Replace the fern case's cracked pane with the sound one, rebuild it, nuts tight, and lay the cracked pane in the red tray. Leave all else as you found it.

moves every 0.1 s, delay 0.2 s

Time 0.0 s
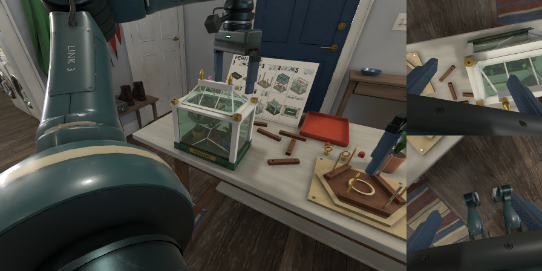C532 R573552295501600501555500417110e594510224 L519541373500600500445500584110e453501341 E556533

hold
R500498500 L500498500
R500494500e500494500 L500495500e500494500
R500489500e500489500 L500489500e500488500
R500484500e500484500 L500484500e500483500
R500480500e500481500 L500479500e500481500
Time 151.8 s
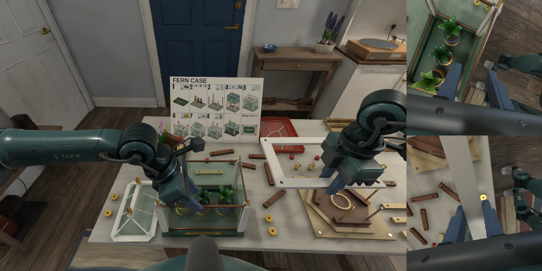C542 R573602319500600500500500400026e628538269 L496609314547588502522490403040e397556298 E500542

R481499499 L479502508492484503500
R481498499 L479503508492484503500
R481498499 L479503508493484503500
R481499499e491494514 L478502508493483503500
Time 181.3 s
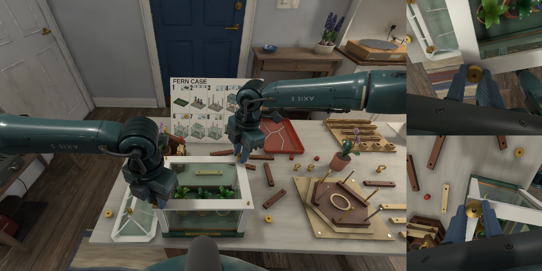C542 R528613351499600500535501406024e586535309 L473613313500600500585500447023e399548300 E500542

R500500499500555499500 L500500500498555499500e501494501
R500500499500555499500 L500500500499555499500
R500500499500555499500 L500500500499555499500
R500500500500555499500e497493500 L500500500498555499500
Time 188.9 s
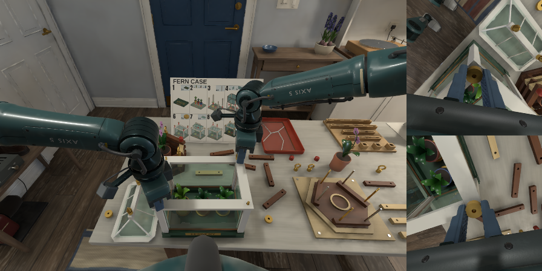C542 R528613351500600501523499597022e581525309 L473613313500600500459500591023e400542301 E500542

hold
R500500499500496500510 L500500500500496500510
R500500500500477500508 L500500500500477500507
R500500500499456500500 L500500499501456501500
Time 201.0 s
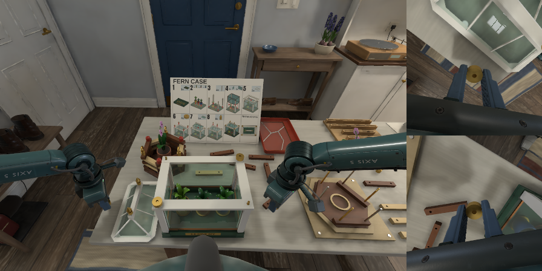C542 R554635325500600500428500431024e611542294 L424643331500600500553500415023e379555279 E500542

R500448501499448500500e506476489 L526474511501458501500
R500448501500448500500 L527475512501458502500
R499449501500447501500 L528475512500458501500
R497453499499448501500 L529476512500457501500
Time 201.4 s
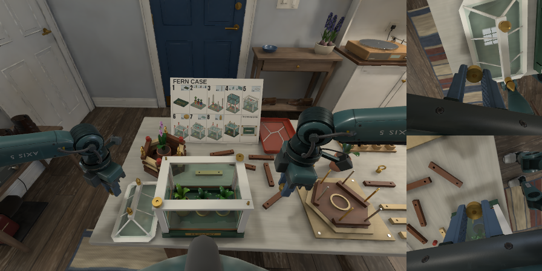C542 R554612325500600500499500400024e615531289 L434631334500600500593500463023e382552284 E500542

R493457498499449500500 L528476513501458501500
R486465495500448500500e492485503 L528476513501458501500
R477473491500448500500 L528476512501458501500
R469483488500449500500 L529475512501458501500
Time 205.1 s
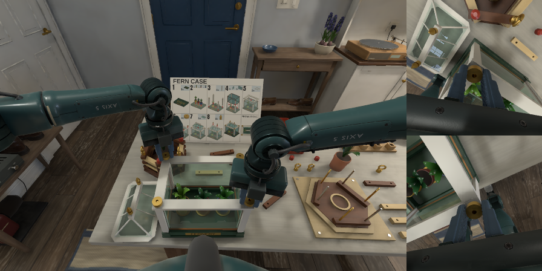C542 R528613314500600500590500456024e600537302 L473612351500600500598500519023e411547308 E500542

R501500500500555499500e499501500 L500501500499555499500
R501500500500555499500 L500501500499555499500
R501500500500555499500 L500501500499555499500
R500500500499555499500e498501501 L500501500498555499500
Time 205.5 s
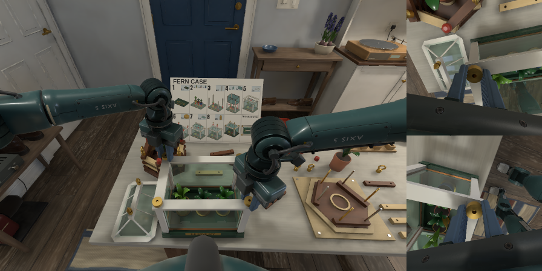C542 R528613314499600500528500404024e600538302 L472612351500600501580500440022e411547308 E500542

R500500500499555499500 L500501500498555499500
R500500500500555499500 L500501500498555499500
R500500500500555499500 L500501500498555499500
R500500500500555499500e498499501 L500501500498555499500
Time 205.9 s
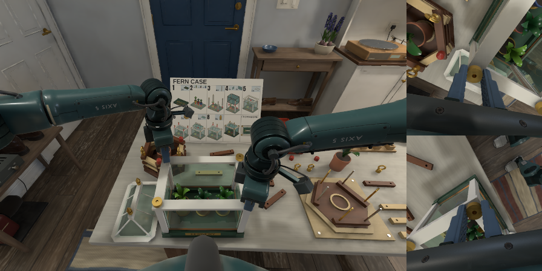C542 R528613314500600500457500410023e600539302 L472612351500600501520501402022e411547308 E500542

R500500500500555499500 L500501500498555499500
R500500500500555499500 L500501500498555499500
R500500500500555498500 L500501500498555499500
R500500500499555498500e499503501 L500501500498555499500
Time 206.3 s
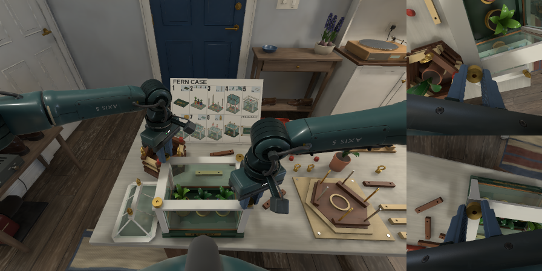C542 R528614314499600500402499481023e601541302 L472613351500600501433501426022e411548308 E500542

R500500500500555499500 L500501500498555499500e503498502
R501500500500555499500 L500501500498555499500
R501500501500555499500e501500500 L500501500499555499500
R500500501499555498500 L500501500499555499500
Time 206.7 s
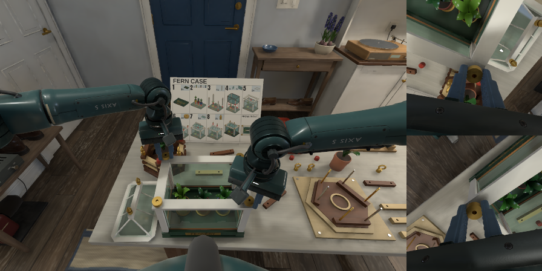C542 R528613314500600500414500551023e601541302 L473612351500600500401500489022e411546308 E500542

R500500500499551498500 L500501500499551499500
R501500500500532499500 L500501500499532500500
hold
hold
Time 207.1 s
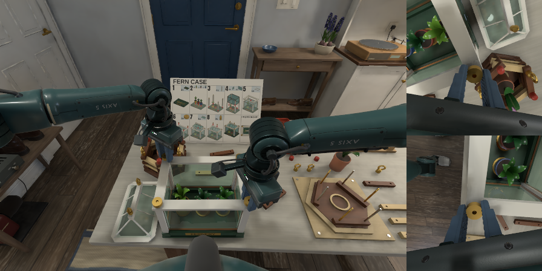C542 R528613314500600500484500599023e601543302 L473613351500600500427500569022e412547308 E500542

hold
R500501500500477500510 L500501500500477500510
R501501500500454500508e499496500 L500501500500453501508
R501500500500445500500 L500500500501445501500
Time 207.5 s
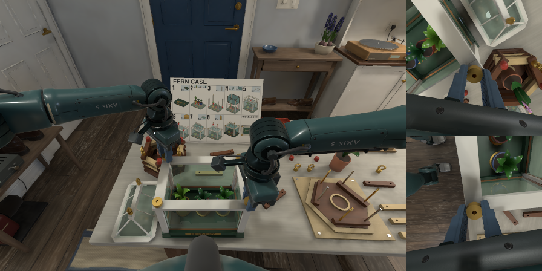C542 R528613314500600500488500599022e601543302 L473613351500600500430500572022e412547308 E500542

R500499500500445500500 L501499500501445501500
R499500500500445501500e497496501 L500499500501445501500
R500500500500445501500 L500500500501445501500
R500500500500445500500 L500500500501445501500
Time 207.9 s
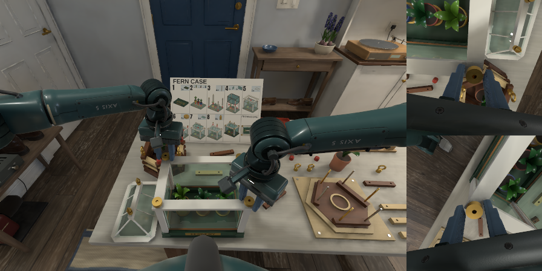C542 R528613314500600500417500556031e600541302 L473613351500600500400500494030e412547308 E500542

R500500500500445500500 L500500499501445501500
R500500500500445501500 L500500500501445501500e500498500
R500500500500445501500 L500500500501445501500
R500500500500445500500 L500500500501445501500
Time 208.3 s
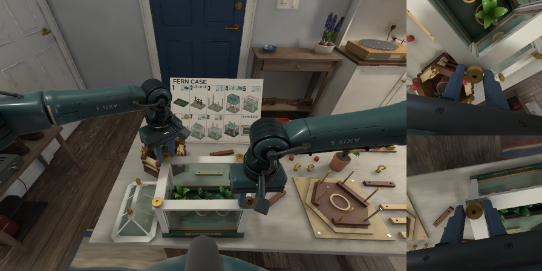C542 R528613314500600500401500486031e600541302 L473613351500600500430500429030e411548308 E500542

R500500500500445500500e498494501 L500500500501445501500
R500500500500445501500 L500500500501445501500
R500500500500445501500 L500500500501445501500
R500500500500445501500 L500500500501445501500
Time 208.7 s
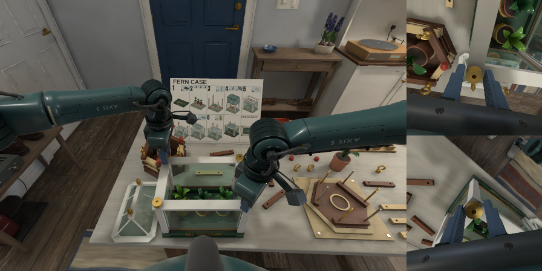C542 R528613314500600500444500417031e600539303 L472613351500600500506500400030e411548308 E500542

R500500500500445500500 L500500500501445501500e500497500
R500500500500445500500 L500500500501445501500
R500500500500445501500 L500499500501445501500
R501500500499446501500 L500500500501445501500
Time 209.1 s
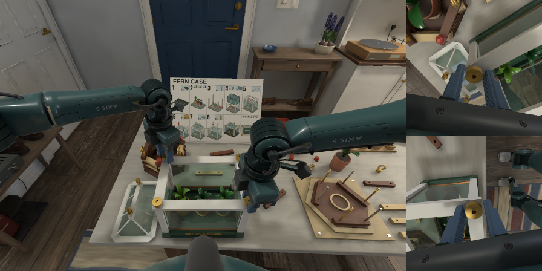C542 R528614314500600500524500403031e600539303 L472613351500600500578500437030e411548307 E500542

R500500500500445500500e497497501 L500500500501446501500
R500500501500445500500 L500500500501446501500
R500500500500445500500 L500500500501445502500
R500499500500445501500e499496500 L500500500501445502500e501497500
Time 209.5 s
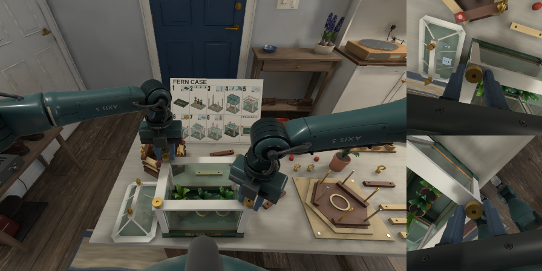C542 R528613314500600500588500452031e599538303 L472613351500600500599500515030e411548307 E500542

R500500500500445501500 L500500500501445501500
R500500500500445501500 L500499500501445501500
R500501500500453500492 L500500500500452501492
R500500500500491500500 L500500500500491500500
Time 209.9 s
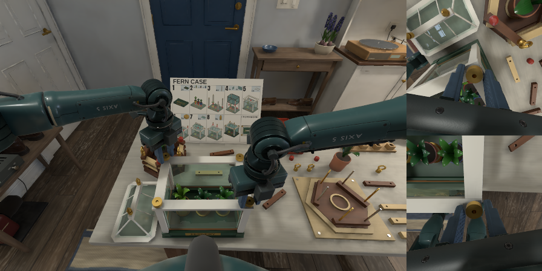C542 R528613314500600500590500543031e599537303 L472613351500600500546500589030e411548308 E500542

R500500500500532500492e499498500 L500501500500533499492
R500500500500552499500 L500501500499552499492
R500500500500555499500 L500501500499555499500
R500500500500555499492 L500501500499555499492
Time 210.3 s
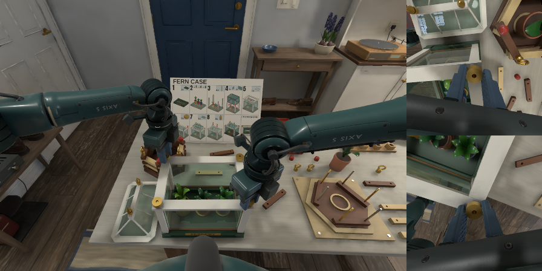C542 R528613314500600500588500547024e599536303 L472612351500600500542500591024e411549307 E500542

R500500500500555499500e501501500 L500501500499555499500e500496500
R501500500500555499500 L500501500499555499500
R501500500500555499500 L500501500499555499500
R501500500500556499500e500500500 L500501500499555499500
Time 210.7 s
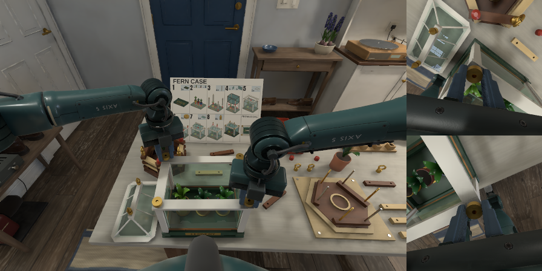C542 R528613314500600500594500466024e599537303 L472612351500600500595500530024e411548308 E500542

R501500500499556499500 L500501500499555499500
R500500500499555499500 L500501500498555499500
R500500500500555499500 L500500500498555499500
R500500500500555499500e501501500 L500500500499555498500
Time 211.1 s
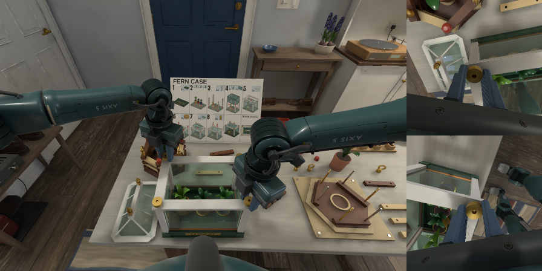C542 R528613314499600500538500407024e600538302 L473612351500600501586501450023e411547308 E500542

R500500500500555499500 L500500500499555498500
R500500500500555499500 L500500500498555499500
R500500500500555499500e500499500 L500500500498555499500e503498501
R501500500500555499500 L500500500498555499500
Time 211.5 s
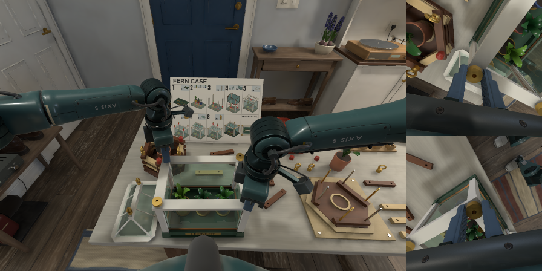C542 R528613314500600500457500410024e600539302 L472612351500600501521501402023e411547307 E500542

R501500500500555499500 L500500500499555499500
R501500500500555499500 L500500500499555499500
R500500500500555499500e501502500 L500500500499555499500
R500500500500555499500 L500500500499555499500e500497500
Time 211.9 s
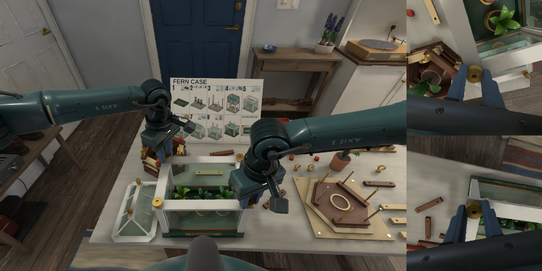C542 R528614314500600500402500481024e601541302 L473613351500600500433501425023e411548307 E500542

R500500500499555499500 L500500500499555499500
R501500500499555499500 L500500500499555499500
R501500500500555499500e500501500 L500500500499555499500
R501500500500555499500 L500500500499555500500
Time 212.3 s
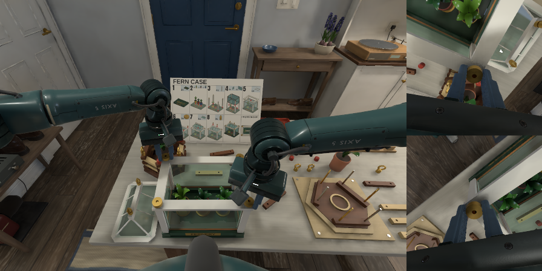C542 R528614314499600500420499560024e601542302 L472613351501600500400501499023e411547308 E500542

R500500500499551499500 L500500500499552500500
R500500500499532499500 L500500500499532499500
L500500500500511499500
hold
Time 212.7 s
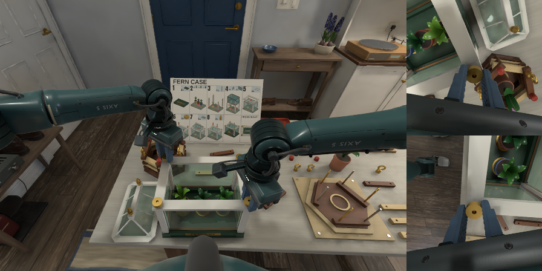C542 R528614314500600500484499599024e601543302 L472613351500600500427500569023e412547308 E500542

hold
R500500500500477500510 L500500500500477500510
R500500500500454500507e499495501 L500500500500454501508e500500500
R500500499499446500500 L500500500501445501500
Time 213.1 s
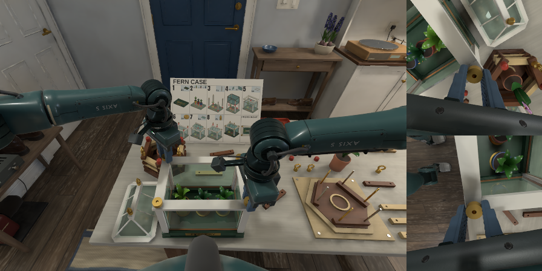C542 R528614314500600500487500599024e601543302 L472613351500600500430500572022e411547308 E500542

R500500500499445500500 L500500500501445501500
R500500500500445501500e500495500 L500500500501445501500
R500500500500445501500 L500500500501445501500
R500500500500445501500 L500500500501445501500
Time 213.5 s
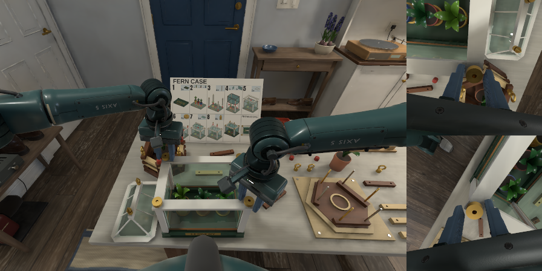C542 R528613314500600500417500555031e600541302 L472613351500600500400500494030e411547308 E500542

R500500500500445501500 L500501500501445501500
R500500500500445501500 L500501500501445501500
R500499500500445500500e498496501 L500500500501445501500
R500500500500445500500 L500499500501445501500e501497501
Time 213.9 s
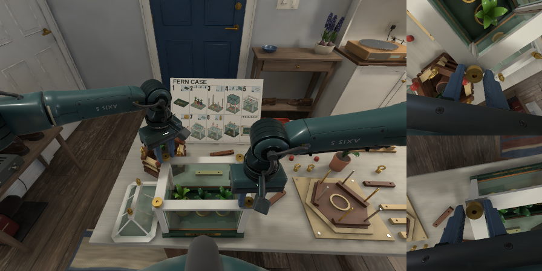C542 R528614314500600500401500486031e600541302 L472613351500600500430500429030e411548307 E500542

R500500500500445501500 L500500500501445501500
R501500500500445501500e499495500 L501500500501445501500
R500500500500445501500 L500500500501445501500
R499500500500445501500 L500500500501445501500
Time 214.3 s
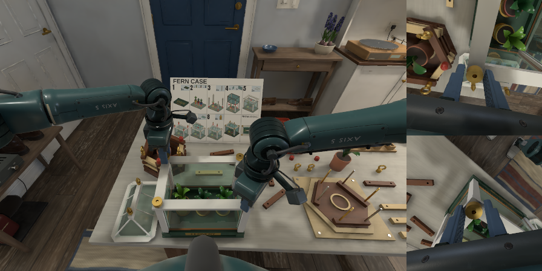C542 R528613314500600500444500417031e600539302 L472613351500600500506500400030e411547308 E500542

R500500500500445501500 L500500500501445501500
R501500500500445500500 L500500500501445501500
R500500500500445500500 L500500500501446501500
R500500500500445501500e499496500 L500500500501446501500
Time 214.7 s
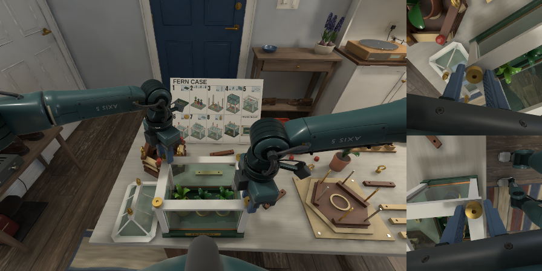C542 R528614314500600500534500406031e600538303 L473613351500600500584500446030e411548307 E500542

R500500500500446501500 L500500500501445501500
R500500500500446500500 L500500500501445501500
R500500500500445500500 L500500500501445501500
R500500500500445501500e499496500 L500500500500445501500e500498500
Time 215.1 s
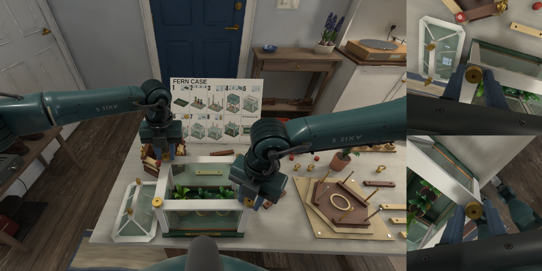C542 R528614314500600500588500452031e600537303 L473613351500600500599500515030e411548307 E500542

R500500500500445501500 L500500500500445501500
R500500500500445500500 L500500500501445502500
R500500500500452500492 L500500500501452502492
R500500500500491500500 L500500500500491500500
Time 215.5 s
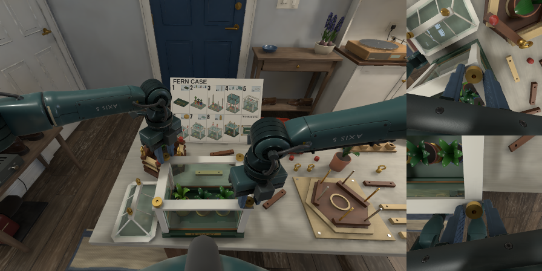C542 R528613314500600500591500542031e599536303 L472613351500600500546500589030e411548308 E500542

R500500500500533500492e500499500 L500500500499533499492
R500500500500552499500 L500500500499552499500
R500500500499555499492 L500500500499555499492
R500500500500555500500 L500500500499555499500
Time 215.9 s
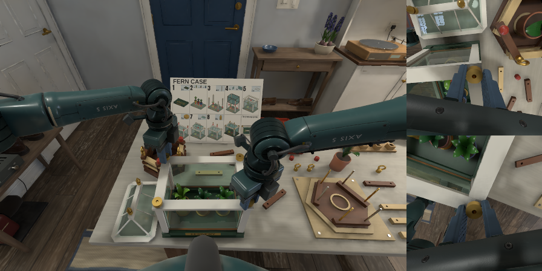C542 R528614314500600500588500547024e599536303 L472613351500600500542500591024e411549307 E500542

R500500500500555500500e502499499 L500500500499555499500
R500500500500555499500 L500500500499555499500
R500500500500555499500 L500500500499555499500
R500500500500555499500 L500500500499555499500
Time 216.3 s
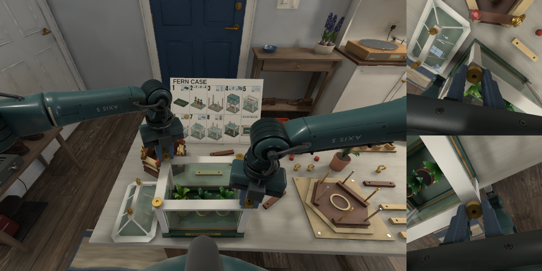C542 R528614314500600500590500457024e599537303 L472613351500600500598500520024e411548308 E500542

R501500500500555499500 L500500500499555499500
R501500500500555499500e500499500 L500500500498555498500
R500500500500555499500 L500500500498555498500
R500500500500555499500 L500500500499555499500
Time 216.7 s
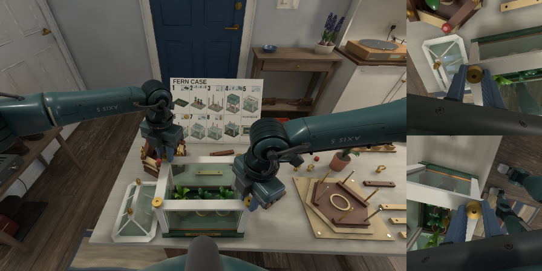C542 R528614314500600500538500408023e600539303 L472613351499600501586501450024e411548307 E500542

R500500500500555499500 L500500500499555499500
R501500500500555499500 L500500500498555499500e500497500
R500500500500555499500e501499500 L500500500498555499500
R500500500500555499500 L500500500498555499500
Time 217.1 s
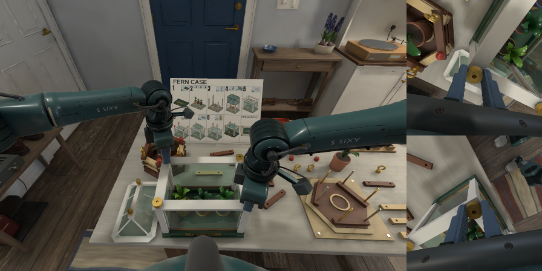C542 R528614314500600500448500414023e600540302 L473613351500600501510501401023e411548308 E500542

R500500500500555499500 L500500500498555499500
R500500500500555499500 L500500500498555499500
R500500500500555499500e501502500 L500500500499555499500
R501500500500555499500 L500500500499555499500
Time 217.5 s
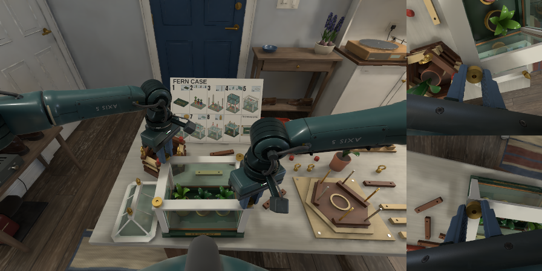C542 R528614314500600500402500481023e601541302 L473613351500600500433500425023e411548308 E500542

R501500500500555499500e500500500 L500500500499555499500
R501500500499555499500 L500500500499555499500
R500500500499555499500 L500500500499555499500e500496500
R500500500499555499500 L500500500499555499500
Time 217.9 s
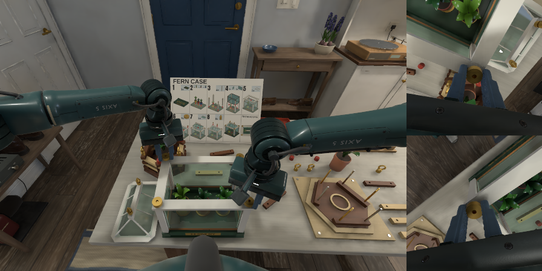C542 R528613314499600501414499551023e601541302 L473613351500600500401500489023e411547308 E500542

R501500500499552499500 L500500500499551499500
R501500500499532499500 L500500500499532500500
R501500500499511499500 L500500500500512500500
hold
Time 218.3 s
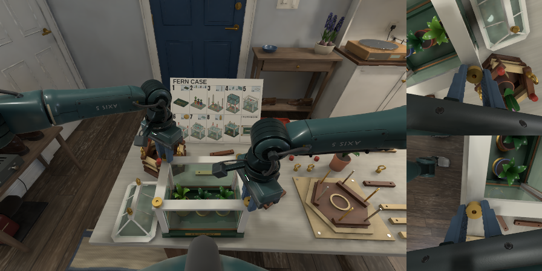C542 R528614314499600500484499599023e601543302 L473613351500600500427500568023e412547308 E500542

hold
R500500500500477499510e499496502 L500500500500476500510
R500500500500454500508 L500500500501453501508
R500500500499445500500 L500500500501446501500
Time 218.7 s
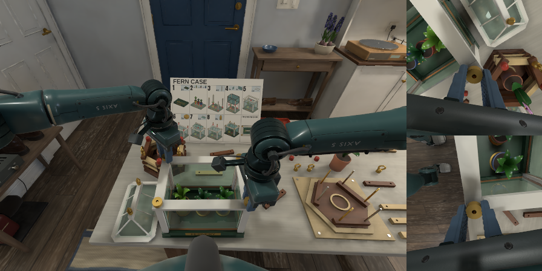C542 R528614314499600500484500599023e601543302 L472613351500600500427500569023e412547308 E500542

R500500500500445500500e498494501 L501500500501446501500
R500500500500445501500 L500500500501445501500
R500500499500445501500 L500500500501445501500
R500500500500445500500 L500500500501445501500e500498500
